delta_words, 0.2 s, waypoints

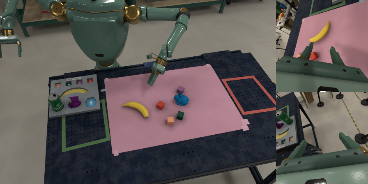R -807 989 1119, 5 68 -74, -100 2 -6, 110. L 63 1051 939, -46 66 -60, -15 61 78, 56. Base. Camera 1170, -1 77 64, 100 1 0

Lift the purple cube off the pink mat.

R down 1 near 1 tipaway 0 L right 40 down 8 away 9 tipaway 6 ccw 7 tipleft 5 B500500500
